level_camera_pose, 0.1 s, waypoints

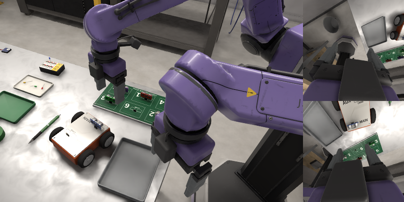R -92 463 481, 1 100 0, -74 0 67, 70. L 67 404 218, 0 100 0, -58 0 82, 94. Camera 639, 4 72 70, 100 -6 0
R477616370501600500426500567070 L517601304500600500442500582094

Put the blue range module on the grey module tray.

R468619363500600500427500568070
